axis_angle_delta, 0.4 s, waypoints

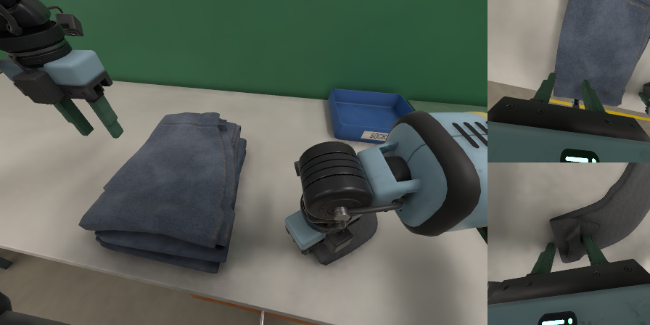R 412 -100 840, 12 -19 -97, 55 -80 22, 55. L 461 314 1019, 8 -2 -100, 3 -100 2, 50. Base. Head 10 45. Camera 221 14 1223, 70 12 -71, 17 -98 0

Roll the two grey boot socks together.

right position: 0.4 -0.5 0.1; rotation: -0.99 -0.09 -0.05 0.4; gripper: 4.9
left position: 0.0 0.0 0.0
base: 0.0 0.0 0.0
head: -0.1 0.1
